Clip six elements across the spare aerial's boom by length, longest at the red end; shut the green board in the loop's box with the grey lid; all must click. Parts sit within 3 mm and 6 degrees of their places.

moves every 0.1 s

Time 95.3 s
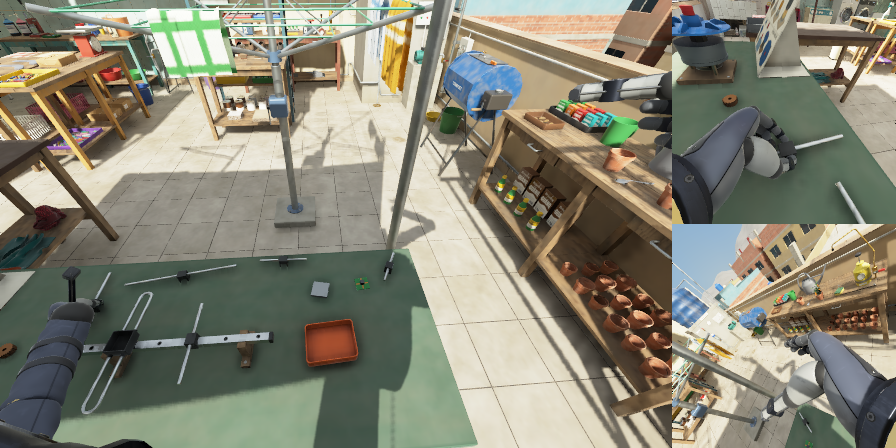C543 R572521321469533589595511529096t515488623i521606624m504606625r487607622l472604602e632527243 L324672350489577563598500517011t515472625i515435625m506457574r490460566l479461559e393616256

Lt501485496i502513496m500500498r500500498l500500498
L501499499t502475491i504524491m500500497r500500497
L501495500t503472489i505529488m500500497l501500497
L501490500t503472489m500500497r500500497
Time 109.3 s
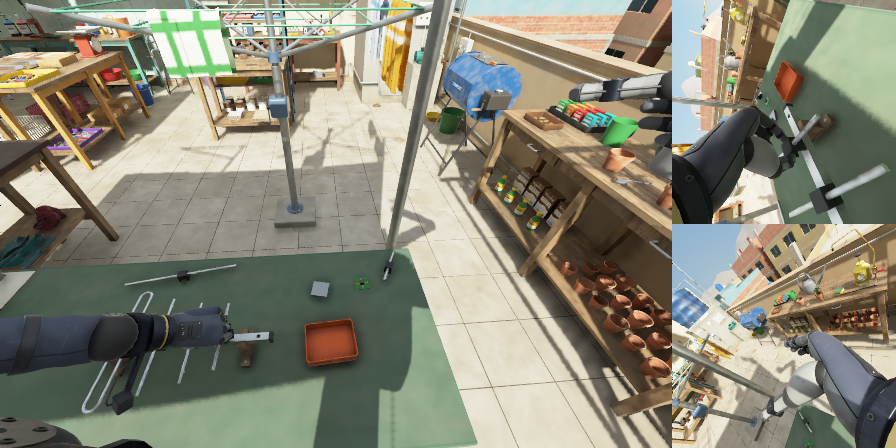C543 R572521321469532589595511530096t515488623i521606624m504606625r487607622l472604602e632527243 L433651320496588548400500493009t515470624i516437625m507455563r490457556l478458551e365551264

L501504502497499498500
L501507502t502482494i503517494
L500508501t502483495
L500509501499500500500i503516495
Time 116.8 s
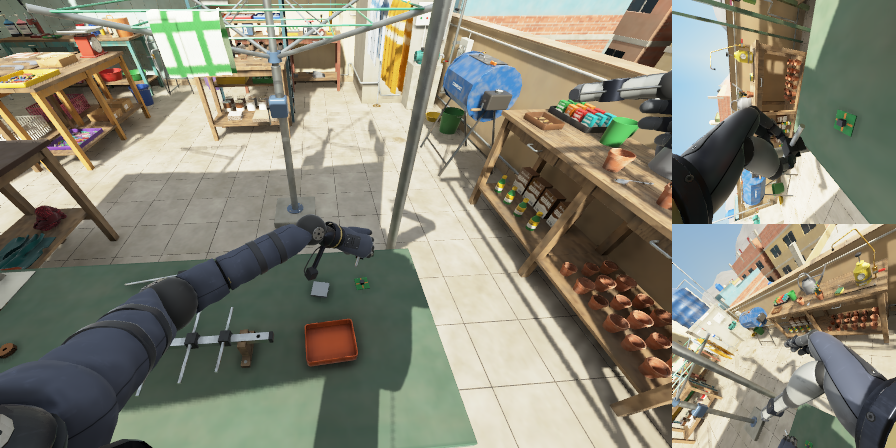C543 R572521321469532589595511530096t515488623i521606624m504606625r487607622l472604602e632527243 L516647380519577561404500529009t515471624i516437625m506456564r490459557l478459552e427603310

L451483484500495500500t502486496i502513496m500499498r500499499l500499499
L451485482500495500500t502485496
L452488479500495500500r500499499
L453489477500495500500r499498499
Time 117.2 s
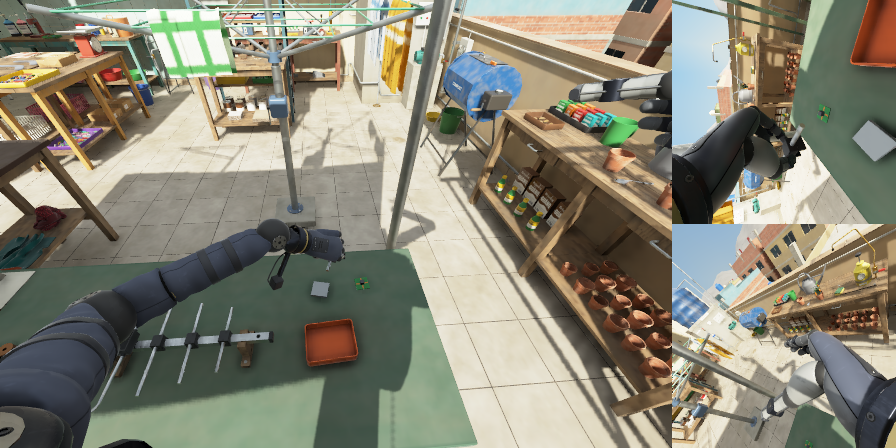C543 R572521321468532589595511530096t515488623i521606624m504606625r487607622l472604602e632527243 L495641371514576563402500522010t515471624i516437625m506455562r490458556l478458551e406600301

L454491474499494500500
L455493471499494500500
L457495468500494500500
L459496466500494500500
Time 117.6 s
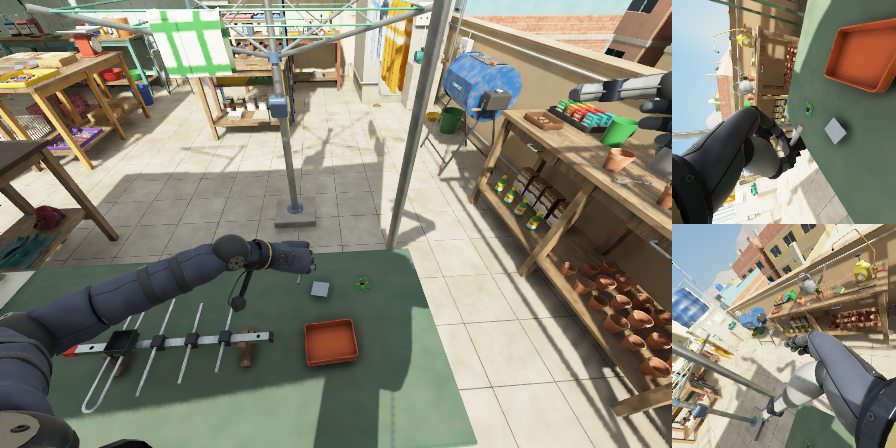C543 R572521321468532589595511530096t515488623i521606624m504606625r487607622l472604602e632527243 L476638359509576564401500513010t515471624i516437625m506455562r489457556l478458551e387594288

L461499463500493500500
L464501460500493500500t501487496
L468503457500493501500
L471506456500493501500
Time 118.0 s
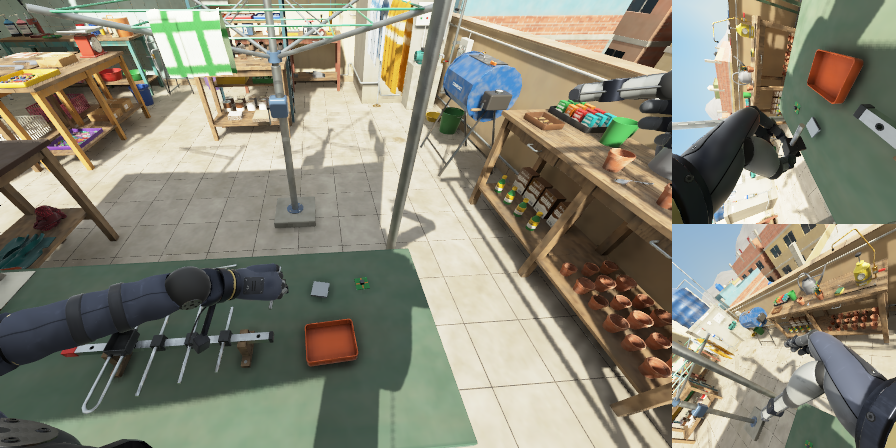C543 R572521321469532589595511530096t515488623i521606624m504606625r487607622l472604602e632527243 L461639341502576564400500503010t515471624i516437625m506455562r489457556l478458551e373582273

L477510458500494500500
L483513461499494500500t501485496i502514496
L487516466499495500500t501484495i502515495
L490520471500496500500
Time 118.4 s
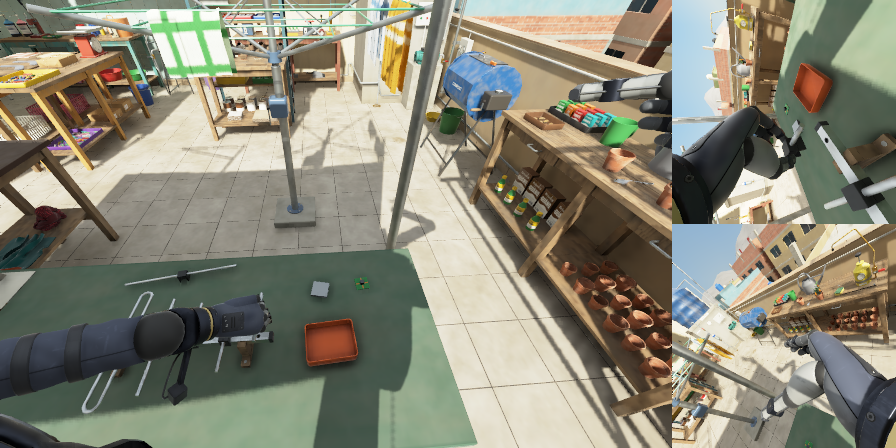C543 R572521321469532589595511530096t515488623i521606624m504606625r487607622l472604602e632527243 L454644325497577564400500495009t515471624i515437625m506455562r489457556l478458551e367574262

L494521479500497500500t501485496
L497518489
L499511496500499501500i502514495
hold
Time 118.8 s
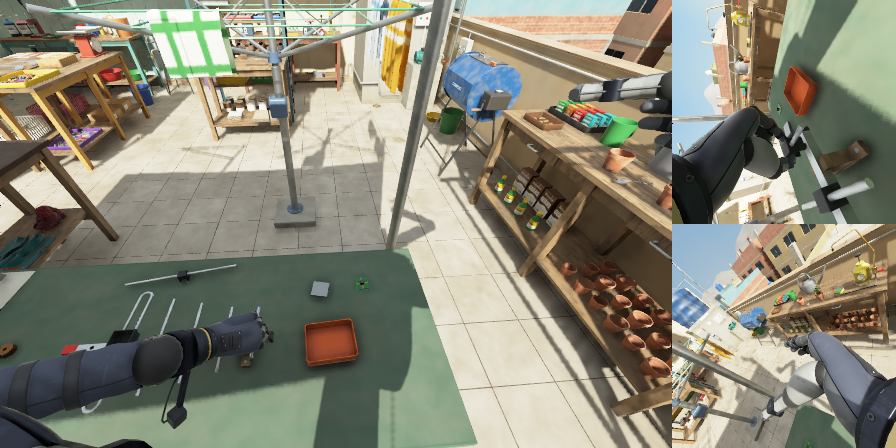C543 R572521321469532589595511530096t515488623i521606624m504606625r487607622l472604602e632527243 L453651321495577564400500493010t515471624i515437625m506455562r489457556l478458551e367578256

Lt502486496i502513496
hold
L500500500t502484495i503515495
hold
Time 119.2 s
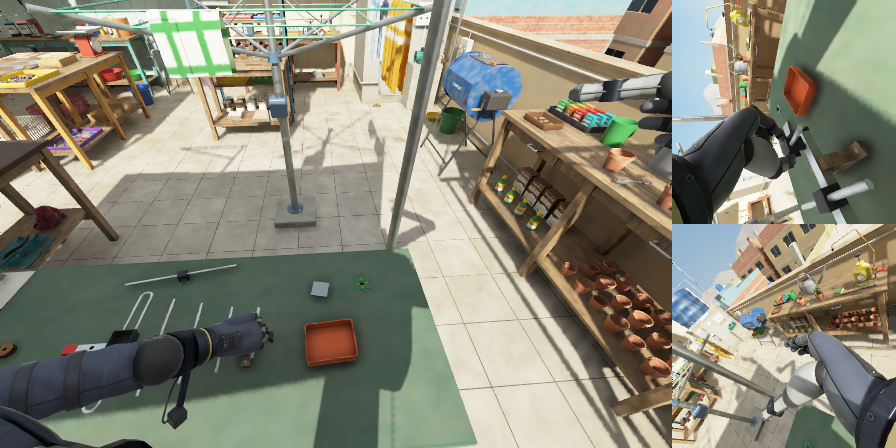C543 R572521321469532589595511530096t515488623i521606624m504606625r487607622l472604602e632527243 L453651321495577564400500493009t515471624i516437625m506455562r489457556l478458551e367578256

hold
L500503501
L501506501500499500500
L501508501
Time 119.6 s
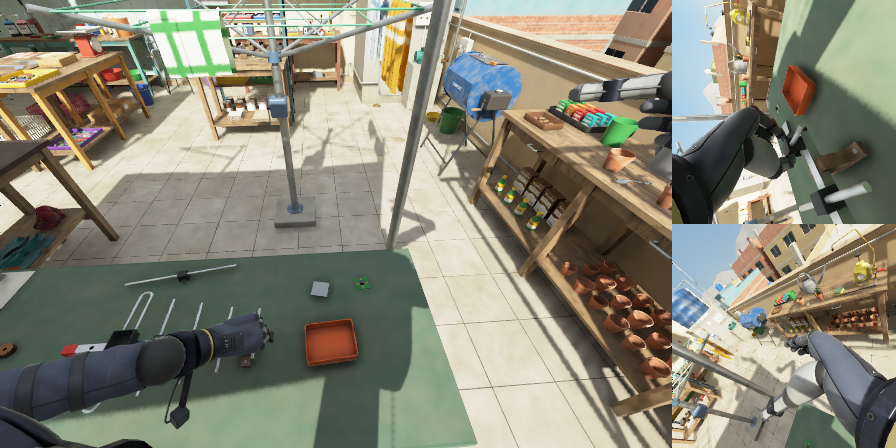C543 R572521321469532589595511530096t515488623i521606624m504606625r487607622l472604602e632527243 L453652321495577564400500492009t515470624i516437625m506455562r489457556l478458551e368580255

L500509500
L500510500
L500510500t502480494i502519493
L500509500t503470488i504529487m500500501r500500501
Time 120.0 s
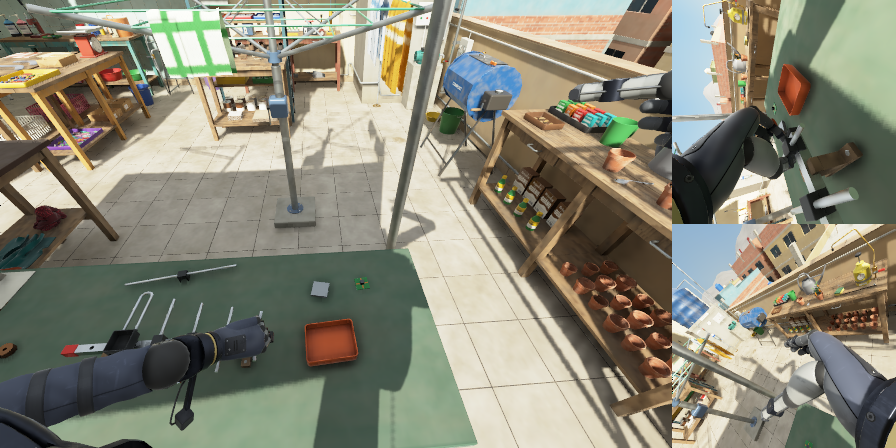C543 R572521321469532589595511530096t515488623i521606624m504606625r487607622l472604602e632527243 L453656322495577564400500492009t515471624i516437625m506455562r489457556l478458551e369583254

L500507499t504468487i505531486
L499509499t505467486i506531486
L499512500r500500499
L499513500t507467486i506530486
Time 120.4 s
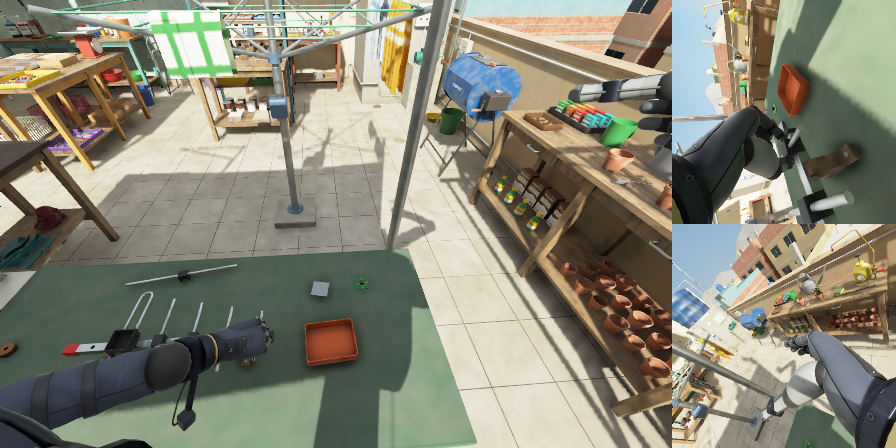C543 R572521321469532589595511530096t515488623i521606624m504606625r487607622l472604602e632527244 L453657322495576565400501492009t513471624i515439625m506455563r490457556l478458551e370585254

L499515500
hold
L498515500
hold
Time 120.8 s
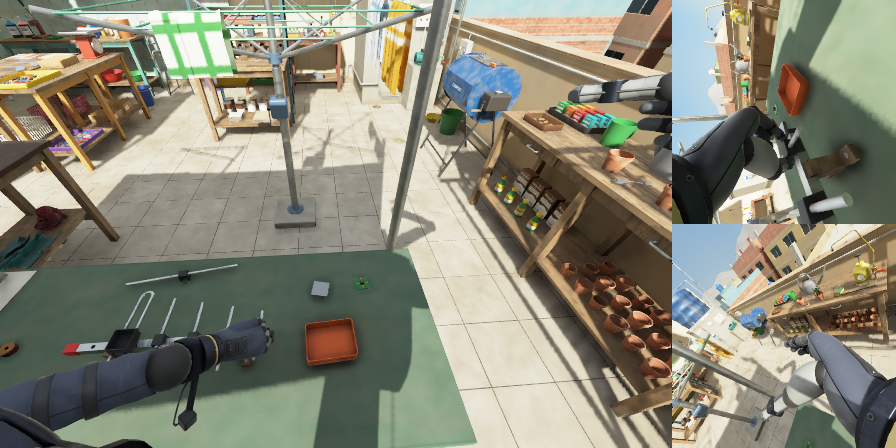C543 R572521321469532589595511530096t515488623i521606624m504606625r487607622l472604602e632527244 L453658323496575566400501492009t513472624i516439624m506455563r490457556l478458551e370586254

hold
L498509500t504474491i504523491
L498504500t501491498i501508498
L499502500t500501500i500499500
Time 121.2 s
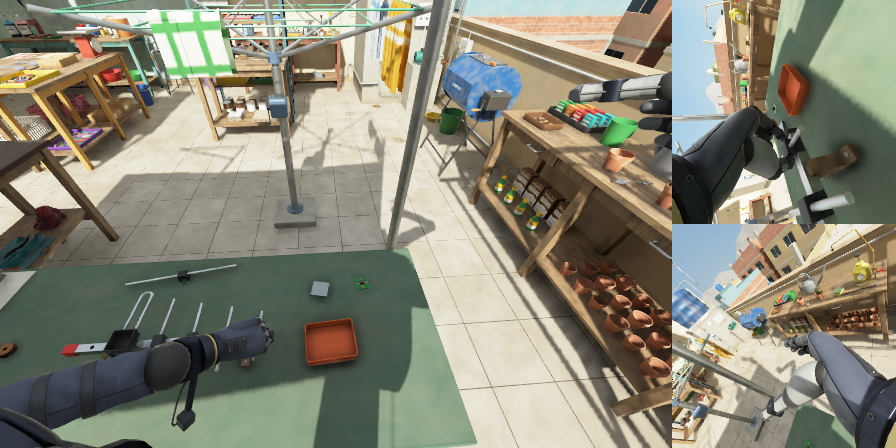C543 R572521321469532589595511530096t515488623i521606624m504606625r487607622l472604602e632527243 L453657322495576565400501492010t513472624i516439625m506455563r490457556l478458551e370585253

L499501500t500503500i500498500
Lt500503500i500497500
L499499500t500504500i500496500
L499494500t501506500i500491500m500500502r500502504l501502503
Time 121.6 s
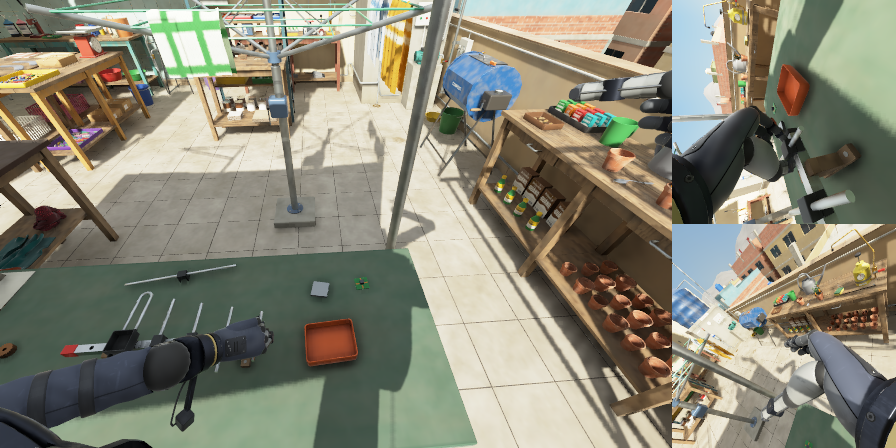C543 R572521321469532589595511530096t515488623i521606624m504606625r487607622l472604602e632527243 L453657321495577564400500492016t513476624i515435625m506455563r490457556l478458551e369584254

L499488501t502504500i500491500m500501507r500501503l500501503
L496482506500497500500t502502500i500495500m500502508r500502507l501502505
L492478512500494500500t501500500m500501507r500500504l500501503
L485477523500489500500m500500504r500500504l500500502
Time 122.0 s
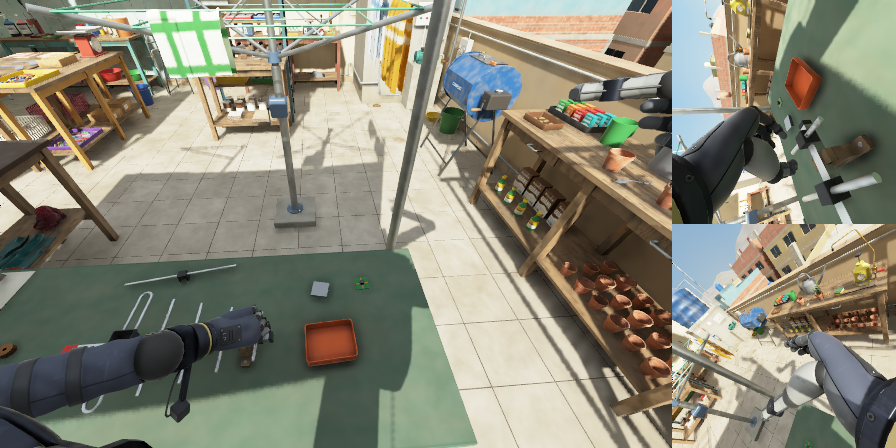C543 R572521321469532589595511530096t515488623i521606624m504606625r487607622l472604602e632527243 L450649325491577563401500486022t514479624i515428625m506457572r490459562l478460556e368579256

L478480532500484500500m500499503r500500502l500500502
L474484536500482500500r500500502
L472488535500482500500r500500502
L472491534501482500500r500500502l501500502
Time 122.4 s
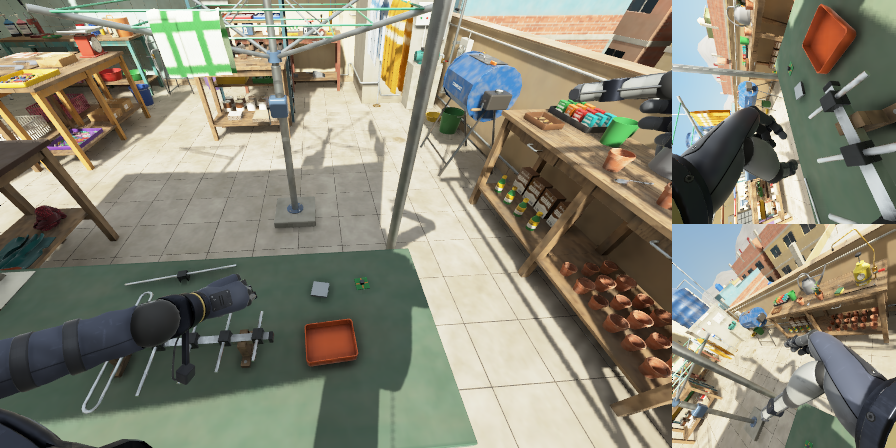C543 R572521321469532589595511530096t515488623i521606624m504606625r487607622l472604602e632527243 L438642340475577559408500461022t514479624i515428625m506456574r490459565l478460558e367576258

L472493532501482501500r500501501
L472495531500482501500r500501501
L471496529500482500500l500501501
L471498528501482500500
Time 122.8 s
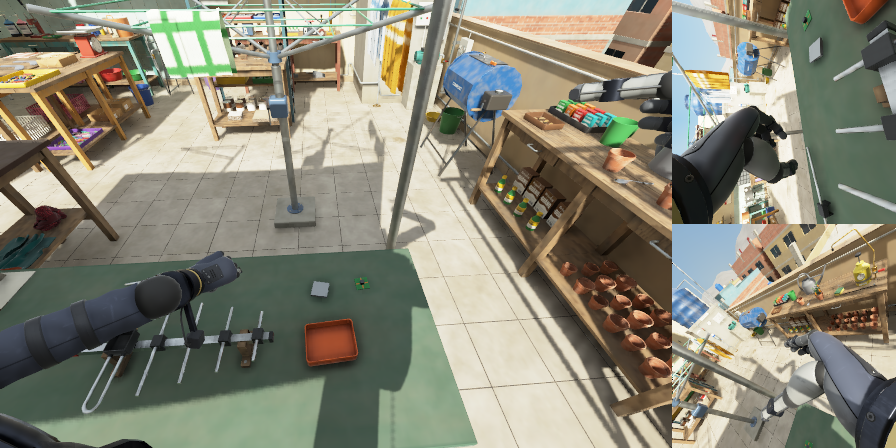C543 R572521321469532589595511530096t515488623i521606624m504606625r487607622l472604602e632527243 L425640352460577550421500438022t514479624i515428625m506456574r490460566l479461560e369581260

L471499526501482501500
L471500524501482501500
L471500523501482500500
L471501522500482500500
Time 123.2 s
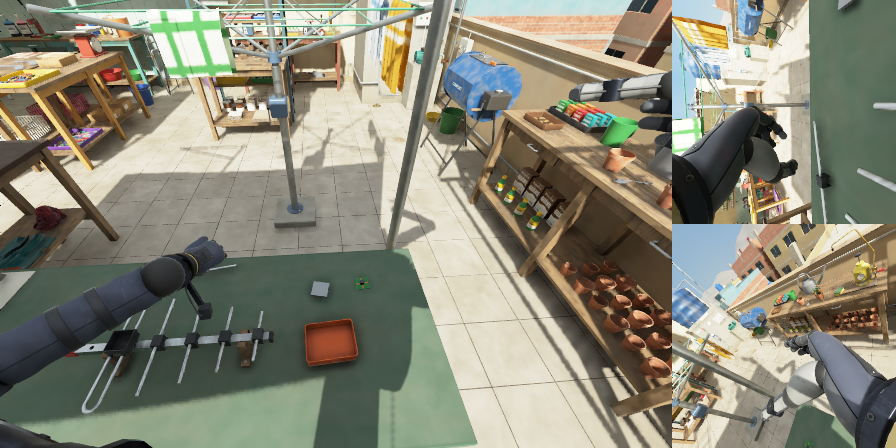C543 R572521321469532589595511529096t515488623i521606624m504606625r487607622l472604602e632527243 L412640362448577538441500419022t514479624i515428625m506456574r490460566l478461560e373589262

L472502520500482501500
L473503518500482501500
L473504517501482501500
L473505516501482501500
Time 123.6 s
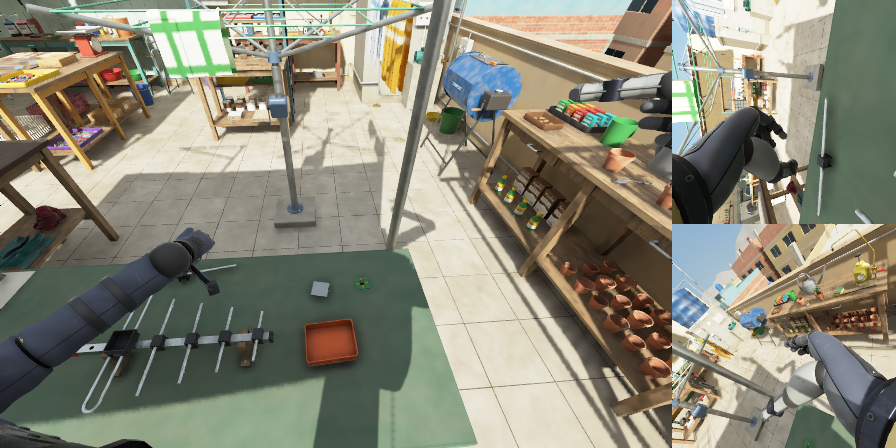C543 R572521321469532589595511529096t515488623i521606624m504606625r487607622l472604602e632527243 L400642369440576523464500407022t514479624i515428625m506456574r490460566l478461560e379597266

L474506515501482500500
L475508513500482500500
L476510512500482501500
L477512511500482501500
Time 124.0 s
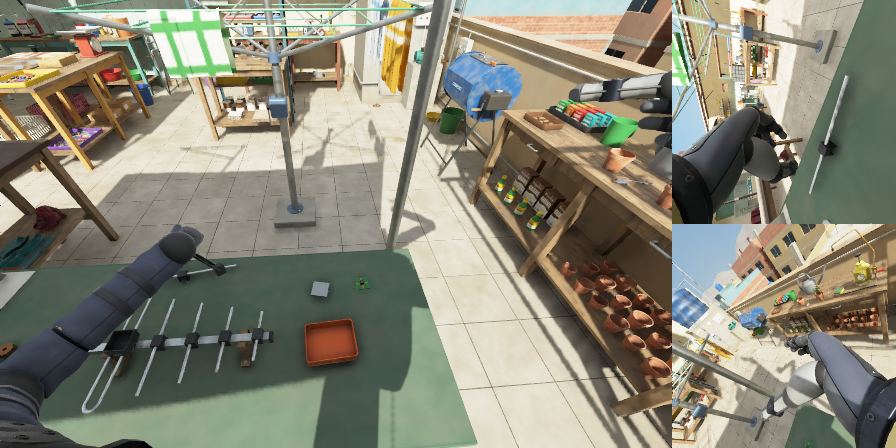C543 R572521321469532589595511529096t515488623i521606624m504606625r487607622l472604602e632527243 L389646374436576506490500400022t514479624i515428625m506456574r490460566l478461560e386604272

L478514509501482501500
L479519508501482501500
L481524507500482501500
L486528505500486501500
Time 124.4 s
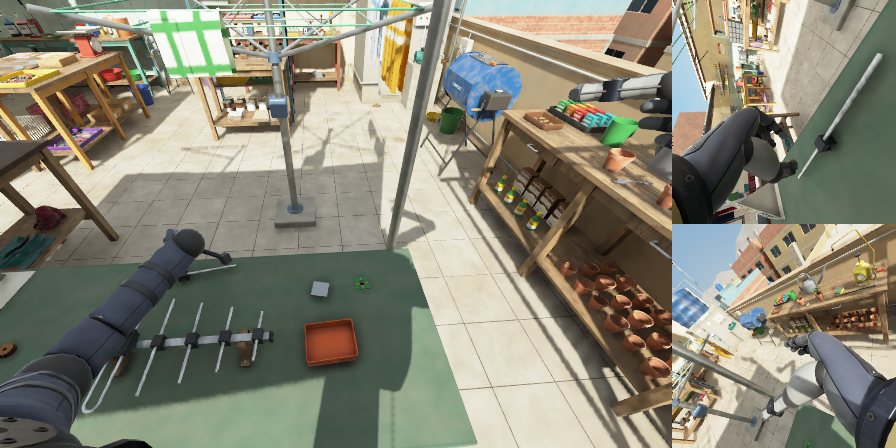C543 R572521321469532589595511529096t515488623i521606624m504606625r487607622l472604602e632527243 L381655377436576489517500401022t514479624i515428625m506456574r490460566l478461560e395609280

L491529503501491500500
L495524501501495500500
L498515500
L500507500
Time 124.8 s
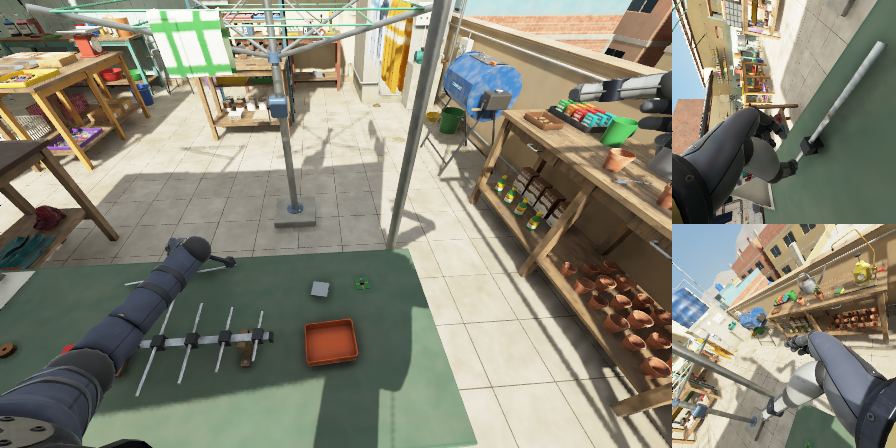C543 R572521321469532589595511530096t515488623i521606624m504606625r487607622l472604602e632527243 L379663377437576485523500403022t514479624i515428625m506456574r490460566l478461560e401612283

hold
hold
hold
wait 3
L499509499
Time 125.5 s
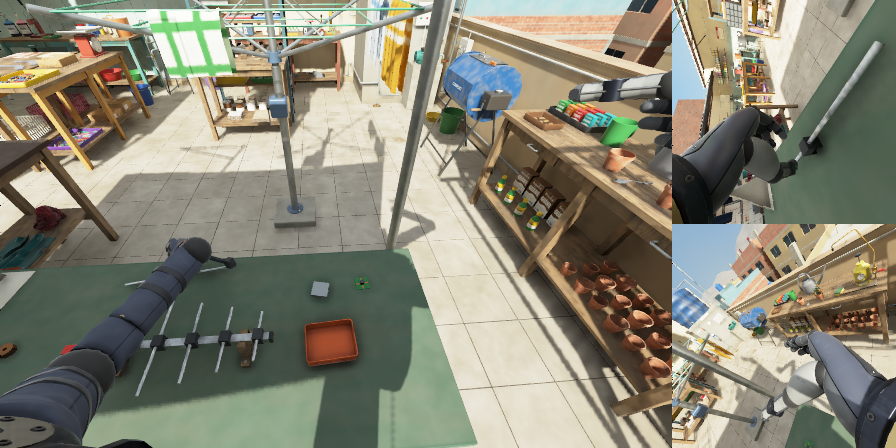C543 R572521321469532589595511530096t515488623i521606624m504606625r487607622l472604602e632527243 L379664378437576486523501403022t514479624i515428625m506456574r490460566l478461560e401612283

L499519499499499500500t501496500i500502500
L500521499t501490500i500509501
L500515500t501492499i500506500m500500499r500500499l501500499
L500508500t500499500i500501500m499500500r501500500l501500500
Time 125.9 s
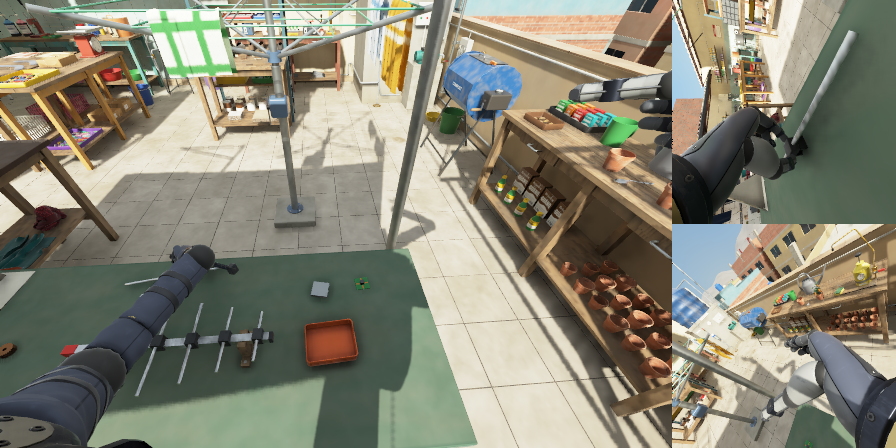C543 R572521321469532589595511529096t515488623i521606624m504606625r487607622l472604602e632527243 L379672377437576484524499403012t515472624i516434625m506456574r490460566l479461559e404614283

Lt500497500i500503500r501500500
Lt500492499i501510498r500500499l500499500
L500499500t502479494i503522493m500500497r499500497l500500498
L500495500t503469487i505531485
